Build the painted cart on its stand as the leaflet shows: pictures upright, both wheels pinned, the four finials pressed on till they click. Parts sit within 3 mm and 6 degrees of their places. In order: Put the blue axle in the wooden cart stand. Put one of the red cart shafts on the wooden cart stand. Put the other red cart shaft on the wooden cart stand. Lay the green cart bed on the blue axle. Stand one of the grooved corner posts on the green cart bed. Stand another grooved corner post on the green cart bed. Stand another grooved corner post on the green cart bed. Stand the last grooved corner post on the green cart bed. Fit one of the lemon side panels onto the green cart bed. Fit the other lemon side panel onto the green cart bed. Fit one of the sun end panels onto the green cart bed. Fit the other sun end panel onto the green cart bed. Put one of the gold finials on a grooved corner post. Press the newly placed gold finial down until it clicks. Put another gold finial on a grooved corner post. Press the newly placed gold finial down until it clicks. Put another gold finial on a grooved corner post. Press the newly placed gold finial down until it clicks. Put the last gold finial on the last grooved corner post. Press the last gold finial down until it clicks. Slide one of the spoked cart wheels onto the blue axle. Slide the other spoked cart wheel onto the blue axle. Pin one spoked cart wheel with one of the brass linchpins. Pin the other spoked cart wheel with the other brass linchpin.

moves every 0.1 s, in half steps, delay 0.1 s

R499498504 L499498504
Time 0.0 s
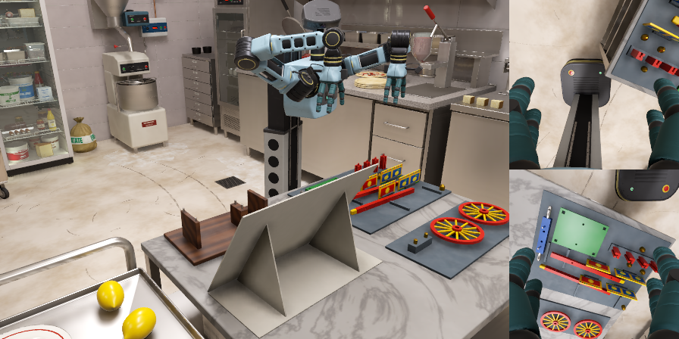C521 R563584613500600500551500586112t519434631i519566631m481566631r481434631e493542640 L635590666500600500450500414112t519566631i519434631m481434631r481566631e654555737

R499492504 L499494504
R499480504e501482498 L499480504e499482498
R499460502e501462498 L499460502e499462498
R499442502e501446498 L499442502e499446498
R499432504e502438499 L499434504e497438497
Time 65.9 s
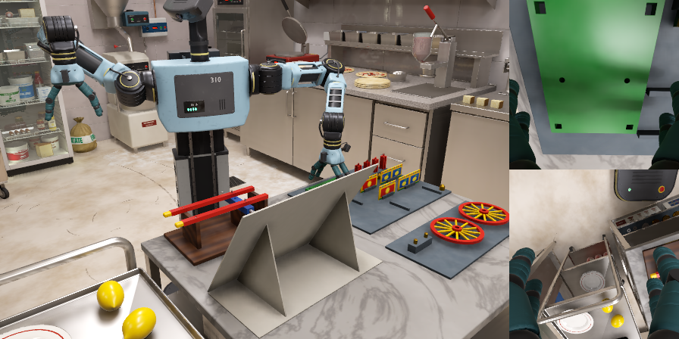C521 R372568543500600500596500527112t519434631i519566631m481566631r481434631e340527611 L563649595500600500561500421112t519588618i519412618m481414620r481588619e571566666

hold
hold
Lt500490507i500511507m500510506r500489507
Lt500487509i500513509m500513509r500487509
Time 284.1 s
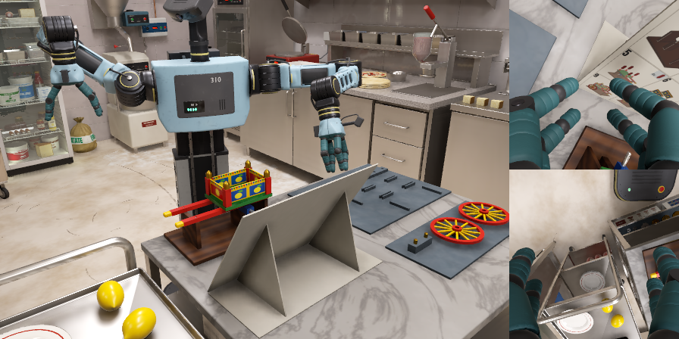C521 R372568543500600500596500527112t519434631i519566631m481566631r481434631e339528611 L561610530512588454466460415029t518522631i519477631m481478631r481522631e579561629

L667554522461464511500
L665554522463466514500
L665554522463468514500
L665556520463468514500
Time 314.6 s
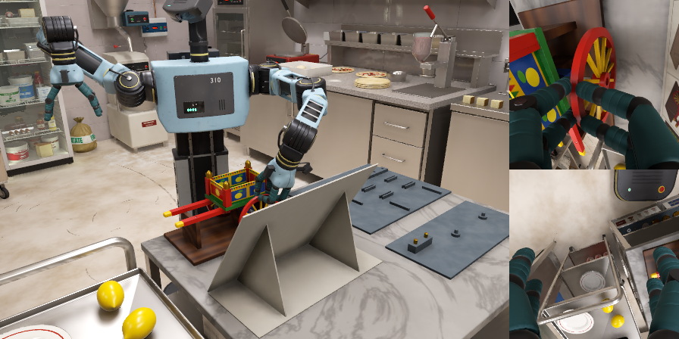C521 R372569543500600500596500527112t519434631i519566631m481566631r481434631e339528611 L505624511464589527538540416000t519491622i519474634m481478633r481494620e541565571

hold
hold
hold
L503498505
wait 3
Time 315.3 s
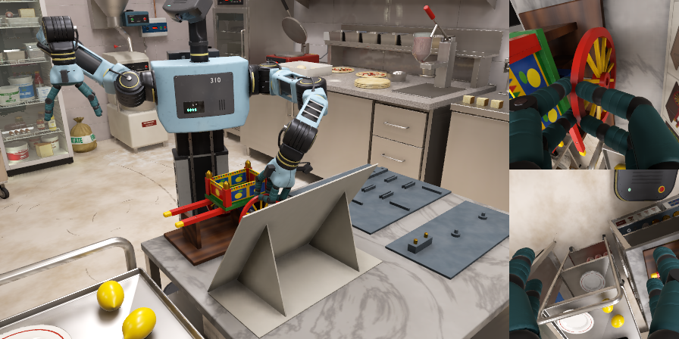C521 R372569543500600500596500527112t519434631i519566631m481566631r481434631e339528611 L505624511464589527538540417000t519491622i519474634m481478633r481494620e541565571

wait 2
L499498504
L499498504499500502500
L498498506
L498498508
L495498511
L494498513
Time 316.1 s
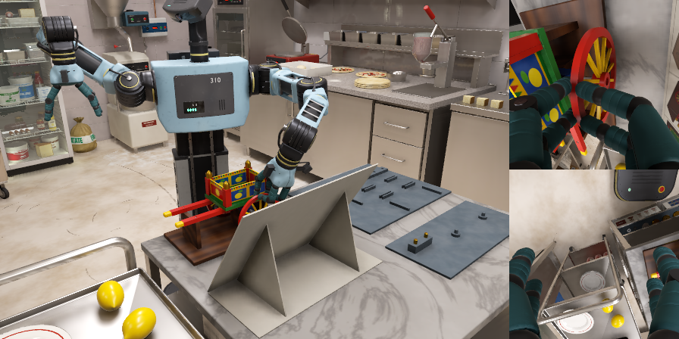C521 R372569543500600500596500527112t519434631i519566631m481566631r481434631e339528611 L504624512464589527537540416000t519491622i519474634m481478633r481494620e542565571

L494498515
L491498516
L491498516
L493498517502500501500
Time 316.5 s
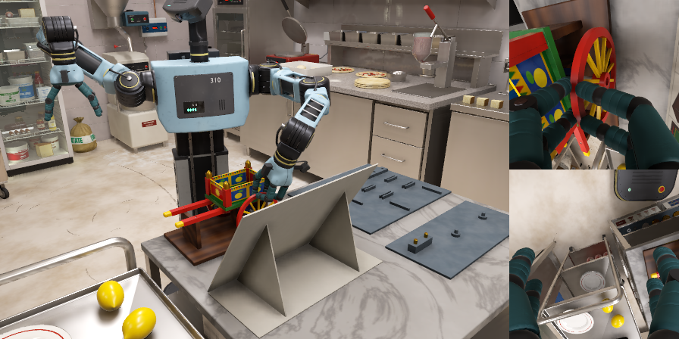C521 R372569543500600500596500527112t519434631i519566631m481566631r481434631e339528611 L503624513464589526537540416000t519491622i519474634m481478633r481494620e544565572

L493498517
L493498517
L491498516
L491498516
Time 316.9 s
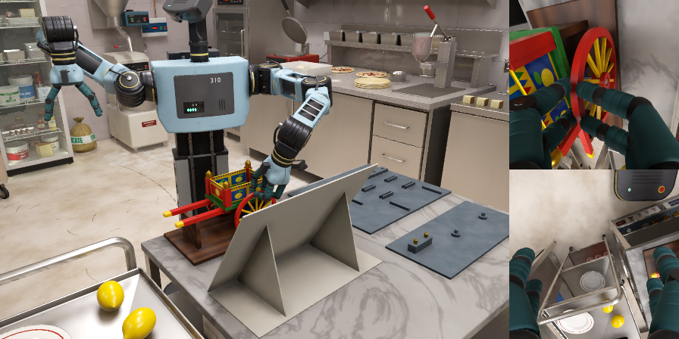C521 R372569543500600500596500527112t519434631i519566631m481566631r481434631e339528611 L501624516464589527537541417000t519491622i519474634m481478633r481494620e545565573

L491500516
L493500517
L493500517
L494498515
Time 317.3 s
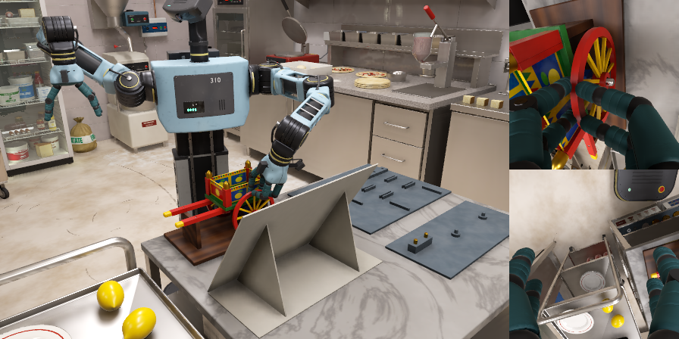C521 R372569543500600500596500527112t519434631i519566631m481566631r481434631e339528611 L500624518464589527538541417000t519491622i519474634m481478633r481494620e547565574

L495498511
hold
hold
hold
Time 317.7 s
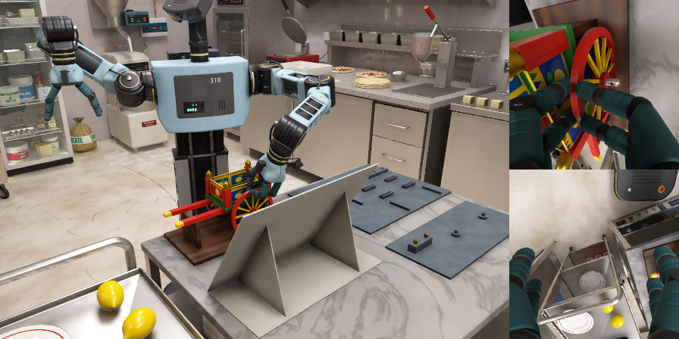C521 R372569543500600500596500527112t519434631i519566631m481566631r481434631e339528611 L499624519463589527537541417000t519491622i519474634m481478633r481494620e548565574

Lt500501500i500504499m500506498r500501501
Lt500518509i500497500m500494498r500513507
Lt500525512i500496500
Lt500525511i500495500m500494498r500513507
Lt500513504i500498500m500499499r500514506
Lt500500499i500500499m500502500r500509505
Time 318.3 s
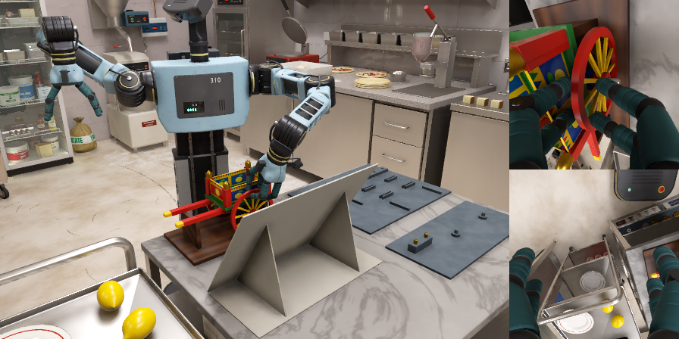C521 R372569543500600500596500527112t519434631i519566631m481566631r481434631e339528611 L499624519463589527537541417028t519515634i519471634m481472631r481506627e548565574

Lt500494497i500501498m500503500
Lm500503500
hold
hold
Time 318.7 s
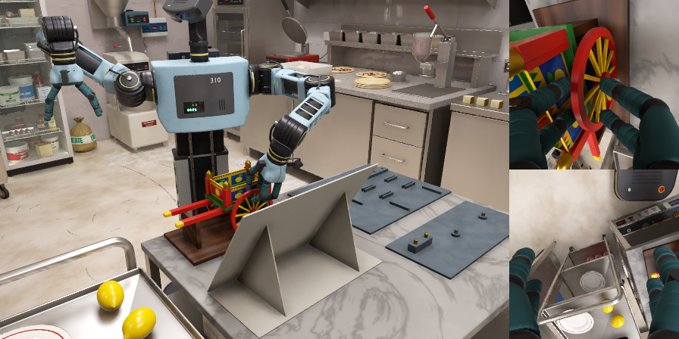C521 R372569543500600500596500527112t519434631i519566631m481566631r481434631e339528611 L499624519463589527537541417024t519511632i519471632m481475631r481514631e548565574

hold
L512474503497494497500
L524450503493488494500
L559438505491478489500
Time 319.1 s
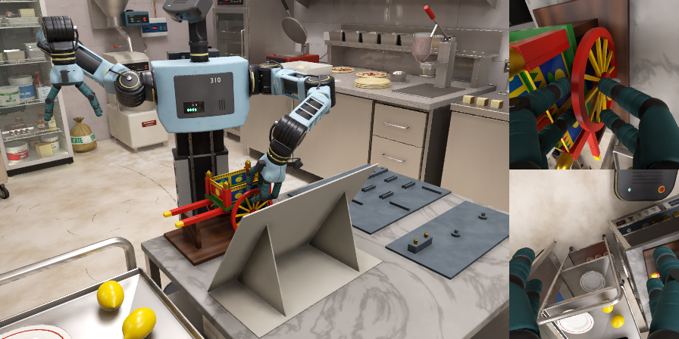C521 R372569543500600500596500527112t519434631i519566631m481566631r481434631e339528611 L500622519464589526539540417023t519511631i519471632m481475631r481514631e549563575

L591440508487470486500
L626456512484460483500i500500499
L648470515483454480500e579468584
L661484519481448480500e578476594
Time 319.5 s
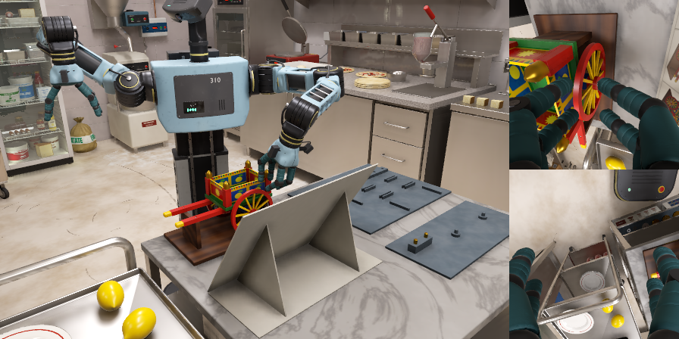C521 R372569543500600500596499527112t519434631i519566631m481566631r481434631e339528611 L514614519468594514555530422023t519511631i519472631m481476631r481514631e560557585

L665494520481444480500e570484594
L665502522481440480500e563492598
L664508524480438482500
L664516524480436482500
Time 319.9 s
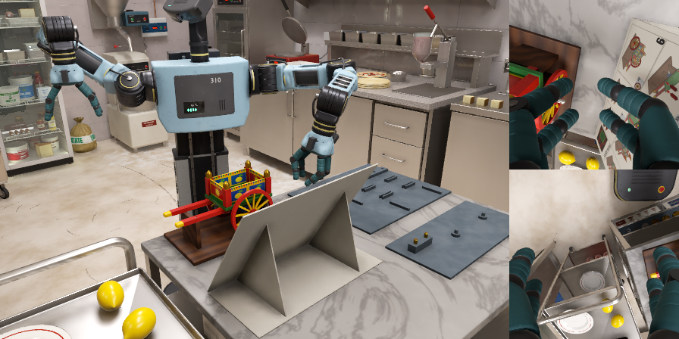C521 R372568543500600500596500527112t519434631i519566631m481566631r481434631e339528611 L539613521476597495579516440023t519511631i519472631m481476631r481514631e571555600

L663520521480434484500
L660530508479432486500
L657538492479432487500
L649548469478432489500
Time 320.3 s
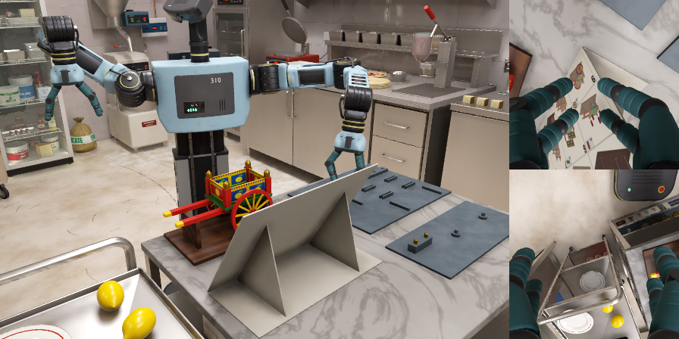C521 R372568543500600500596500527112t519434631i519566631m481566631r481434631e339528611 L565616523489597478595505471023t519511631i519471631m481476631r481514631e576558612

L640556450478432491500
L629564432478434491500
L618572420475436493500
L600580421477440493500
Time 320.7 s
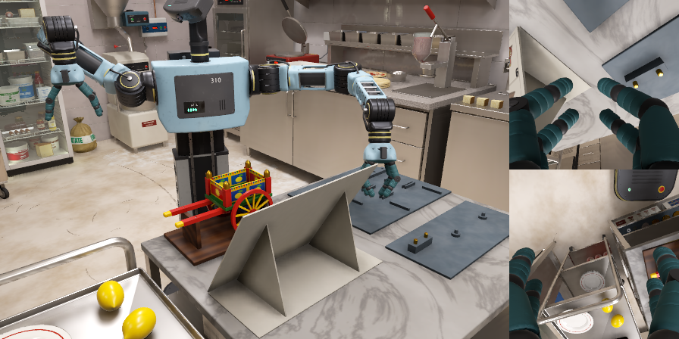C521 R372568543500600500596500527112t519434631i519566631m481566631r481434631e339528611 L587625515502594466600500506023t519511631i519471631m481476631r481514631e575562607

L584588429476446495500
L557590450481456494500
L534588468485468495500
L515564486490480497500
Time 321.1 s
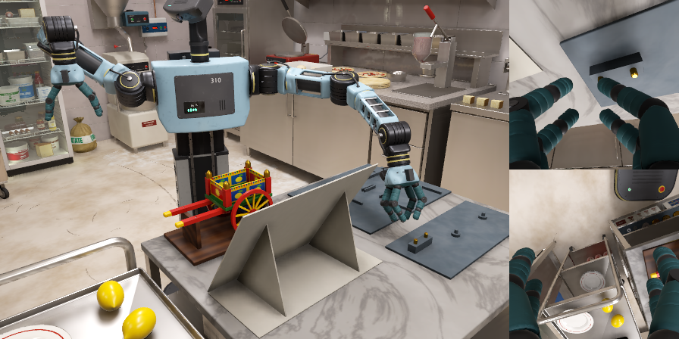C521 R372568543500600500596500527112t519434631i519566631m481566631r481434631e339528611 L600638504515590459594500533023t519511631i519471631m481476631r481514631e569569597

L504538493
hold
hold
hold
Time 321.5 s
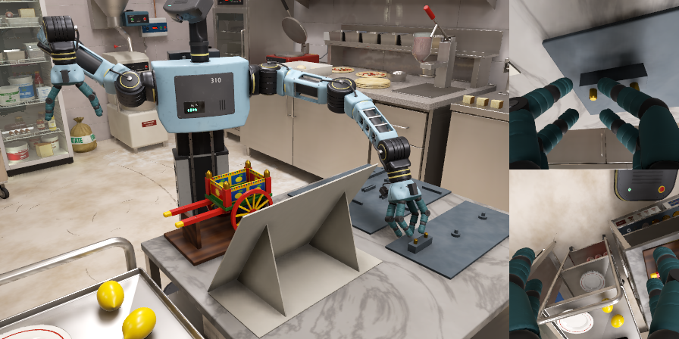C521 R372568543500600500596500527112t519434631i519566631m481566631r481434631e339528611 L601645503518589457592500539023t519511631i519471631m481476631r481514631e568572595

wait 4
L498498501
hold
hold
Lt500508500i500509500m500505500r500505500
hold
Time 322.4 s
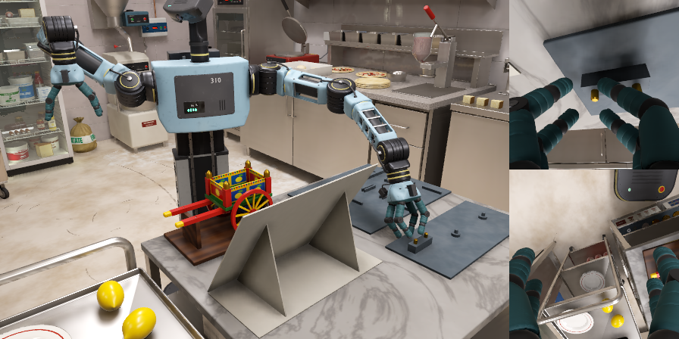C521 R372568543500600500596500527112t519434631i519566631m481566631r481434631e339528611 L601645502518589457592500539023t519511631i519472631m481476631r481514631e568572595

hold
Li500504500
hold
hold
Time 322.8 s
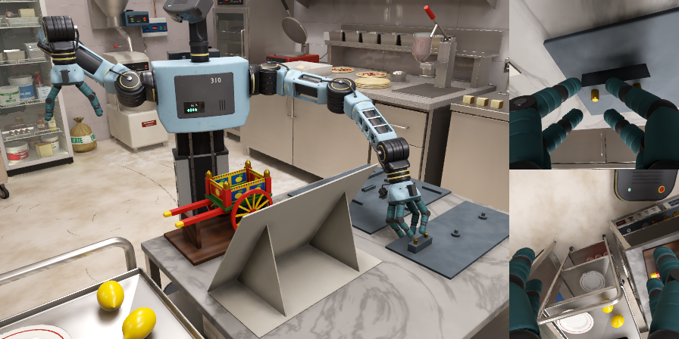C521 R372568543500600500596500527112t519434631i519566631m481566631r481434631e339528611 L601645502518589457592500539022t519519631i519480631m481481631r481519631e568572595

L499514504
L499528504
L501532504
L501526502
L499516502
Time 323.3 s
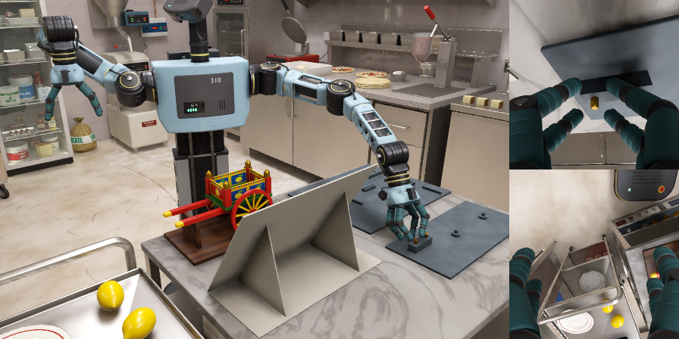C521 R372568543500600500596500527112t519434631i519566631m481566631r481434631e339528611 L601649503518589457592500539022t519519631i519481631m481481631r481519631e567574594

hold
hold
L499500504
hold
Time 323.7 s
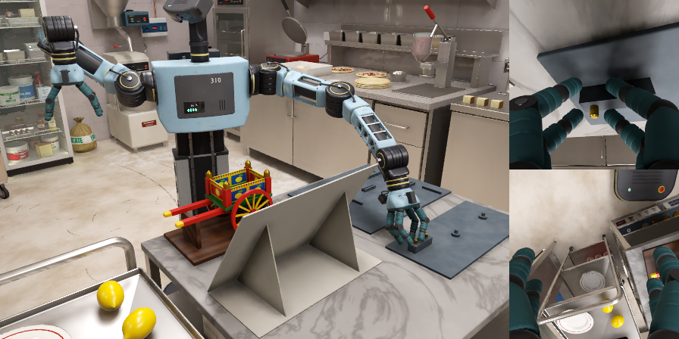C521 R372568543500600500596500527112t519434631i519566631m481566631r481434631e339528611 L601650503518589457592500539022t519519631i519481631m481481631r481519631e567575594

hold
Lm500507500r500492500
Lm500507501r500493501
Lm500507501r500493501
Lm500506500r500495500
hold
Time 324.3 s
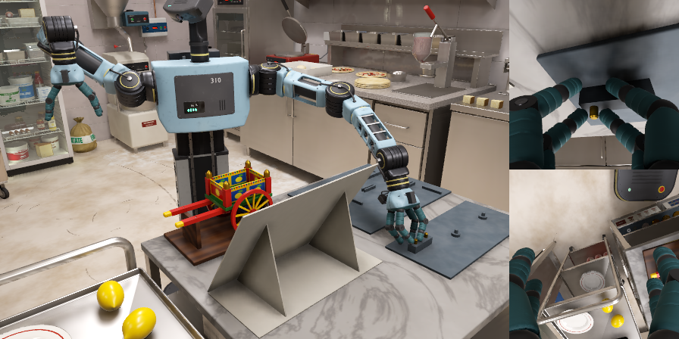C521 R372568543500600500596500527112t519434631i519566631m481566631r481434631e339528611 L601650503518589457592500539022t519519631i519481631m481487632r481512632e567575594

Lm500504499r500495499
Lm500506498r500493498
Lm500508498r500491497
Lm500510497r500490496
Lm500512496r500490496
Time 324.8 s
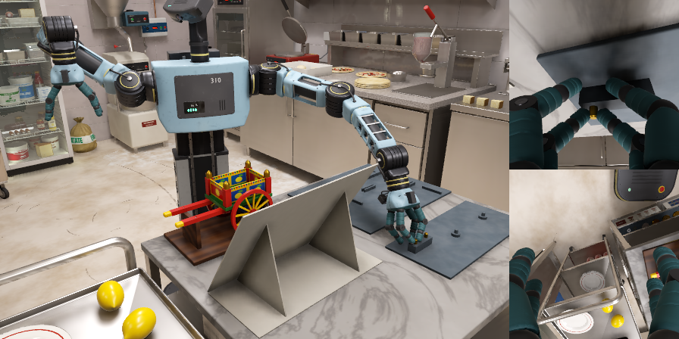C521 R372568543500600500596500527112t519434631i519566631m481566631r481434631e339528611 L601650503518589457592500539022t519519631i519481631m481489632r481510632e567575594

Lm500513495r500489495
Lm500513494
hold
hold
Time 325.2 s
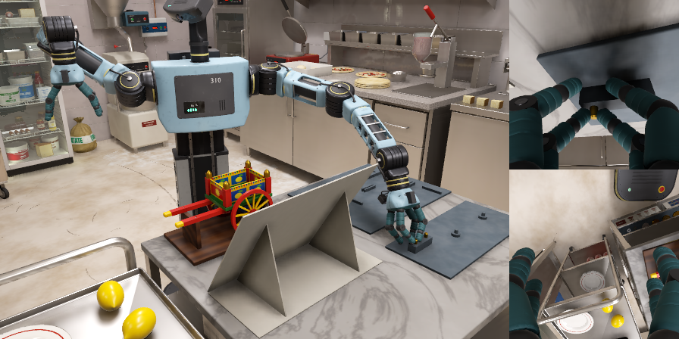C521 R372568543500600500596500527112t519434631i519566631m481566631r481434631e339528611 L601650503518589457592500539022t519519631i519481631m481490632r481511632e567575594

L499488502e501490498
L499474502e504480501
L499458502
L499450504
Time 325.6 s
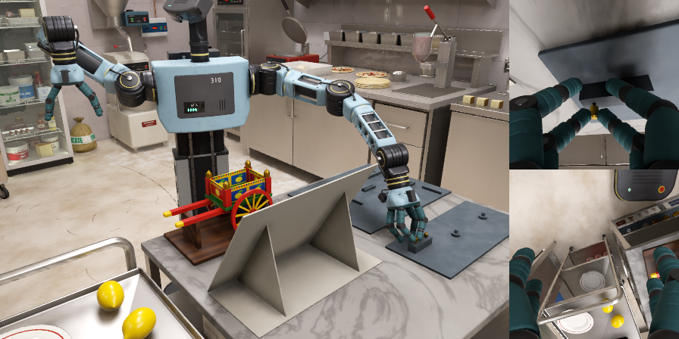C521 R372568543500600500596500527112t519434631i519566631m481566631r481434631e339528611 L601648503518588457592500539022t519519631i519481631m481490631r481511632e567572594

L499460504
hold
hold
hold
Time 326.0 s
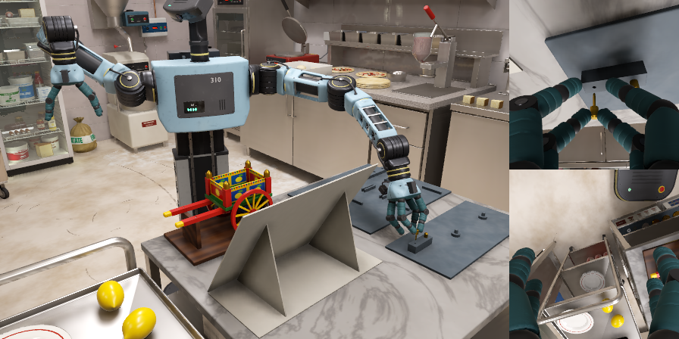C521 R372568543500600500596500527112t519434631i519566631m481566631r481434631e339528611 L601643503518588457592500539022t519519631i519481631m481490631r481511632e568570596

hold
hold
L497470503505512497500
L491440508512524493500
L476414516522544488500
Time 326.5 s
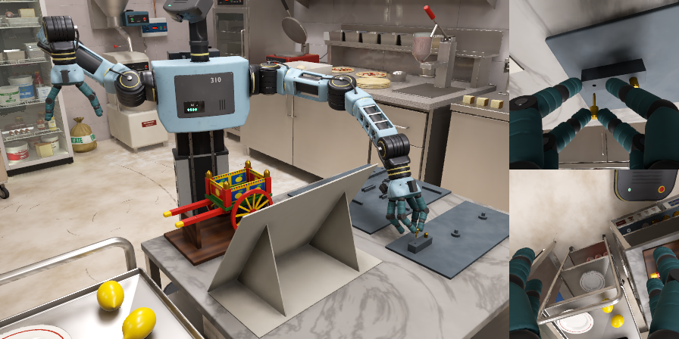C521 R372568543500600500596500527112t519434631i519566631m481566631r481434631e339528611 L601640503517589458594498535022t519519631i519481631m481490631r481511632e569568596

L460402530529560486500
L439402544534574485500
L423408556537584486500
L412418564537590488500
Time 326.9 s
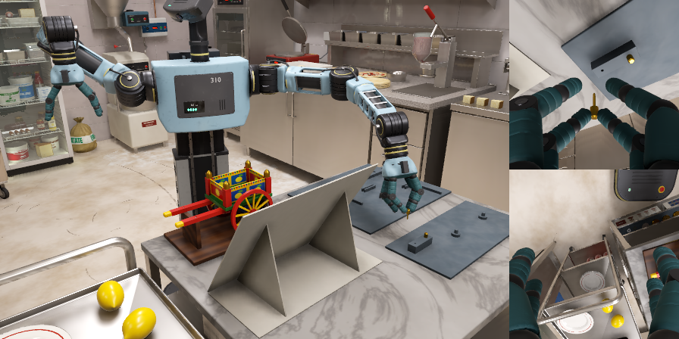C521 R372568543500600500596500527112t519434631i519566631m481566631r481434631e339528611 L593625508512594468599487500022t519519631i519481631m481490631r481511632e572561600

L405428568536594490500
L398436564535596494500
L389442557534596498500
L383448544533596501500
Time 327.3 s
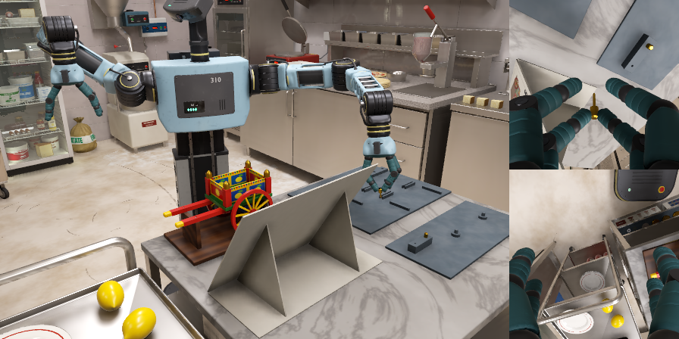C521 R372568543500600500596500527112t519434631i519566631m481566631r481434631e339528611 L578615518504598481586487450022t519519631i519481631m481490631r481511632e573556605

L376454530530598505500e482474470
L373462513529598509500
L370470495526598512500
L368480482525598516500
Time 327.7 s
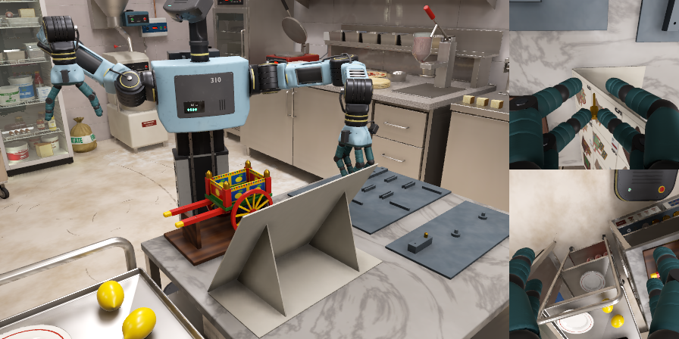C521 R372568543500600500596500527112t519434631i519566631m481566631r481434631e339528611 L559609521496600497550499413022t519519631i519481631m481490631r481511632e570552599

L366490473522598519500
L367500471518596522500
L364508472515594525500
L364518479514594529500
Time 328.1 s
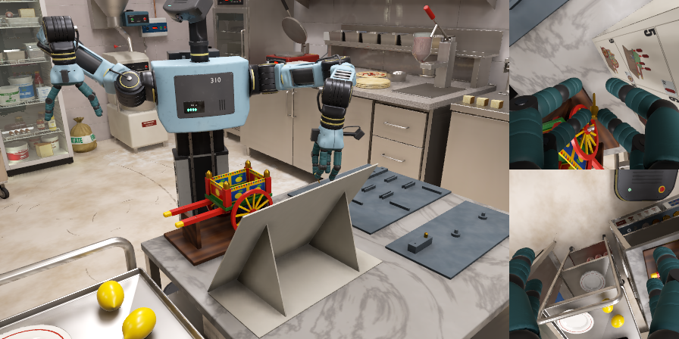C521 R372569543500600500596500527112t519434631i519566631m481566631r481434631e339528611 L538608517488598512499512401022t519519631i519481631m481490631r481511632e560553585

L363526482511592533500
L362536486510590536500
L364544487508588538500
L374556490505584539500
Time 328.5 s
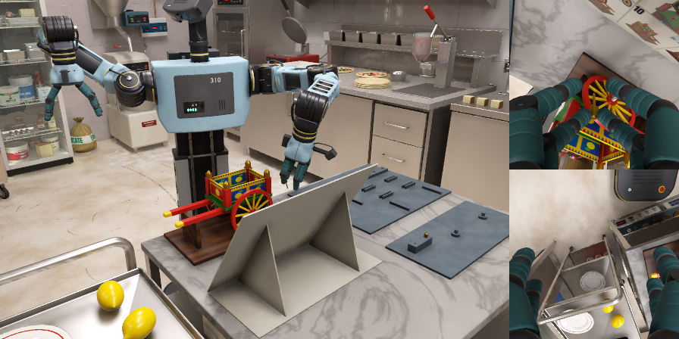C521 R372569543500600500596500527112t519434631i519566631m481566631r481434631e339528611 L517613514480594527450514414022t519519631i519481631m481490631r481511632e546559574

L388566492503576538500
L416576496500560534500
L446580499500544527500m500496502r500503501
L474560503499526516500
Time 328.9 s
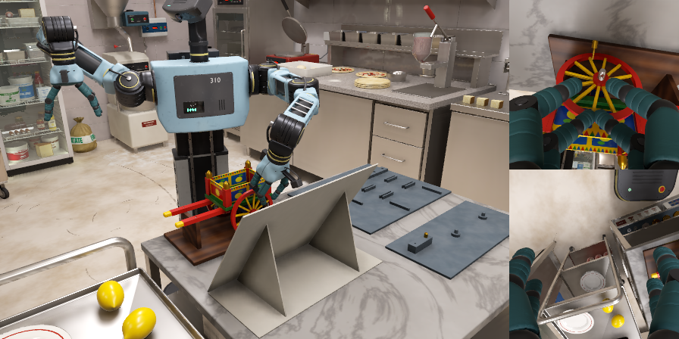C521 R372569543500600500596500527112t519434631i519566631m481566631r481434631e339528611 L501623513474589537422503438022t519519631i519481631m481494630r481507630e532567567

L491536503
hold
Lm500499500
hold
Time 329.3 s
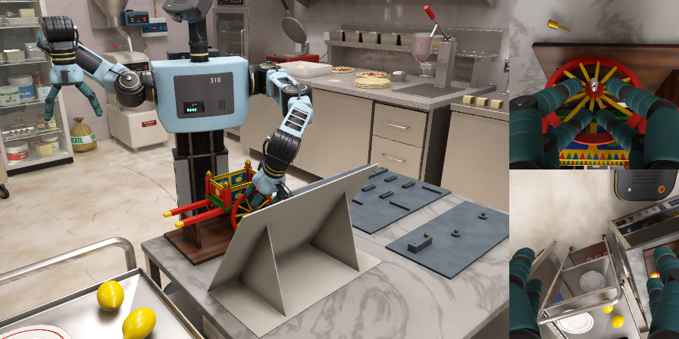C521 R372569543500600500596500527112t519434631i519566631m481566631r481434631e339528611 L500628513473588539418500443022t519519631i519481631m481491631r481509631e530570567

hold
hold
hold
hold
